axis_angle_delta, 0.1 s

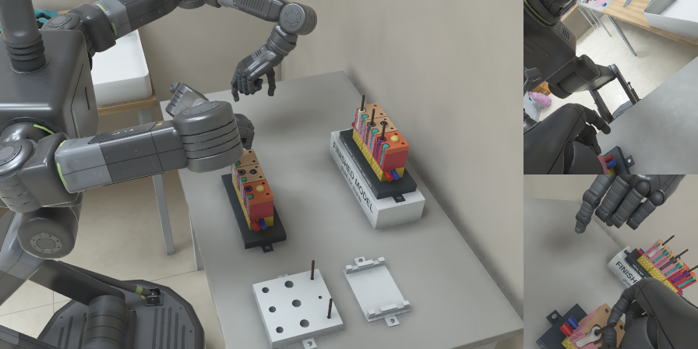R 389 90 141, 6 3 -100, 89 45 7, 0, tips 18 37 105, 19 53 107, 7 45 63, -10 42 56, -22 42 51. L 439 230 204, 0 -1 -100, 98 19 -1, 49, tips 15 -3 124, 15 -90 125, 6 -44 74, -10 -41 66, -21 -39 59. Base. Camera 381 -965 1037, 5 73 -68, 100 -7 -1

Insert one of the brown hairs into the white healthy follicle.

right position: 0.0 0.0 0.0; thumb: 0.0 0.3 -0.1; index: 0.0 -0.3 -0.1; middle: 0.0 -0.1 0.0; ring: 0.0 -0.1 0.1; little: 0.0 0.0 0.0
left position: 0.0 0.0 0.0; gripper: 4.9; thumb: 0.0 0.0 0.0; index: 0.0 0.0 0.0; middle: 0.0 0.0 0.0; ring: 0.0 0.0 -0.1; little: 0.0 0.0 0.0
base: 0.0 0.0 0.0
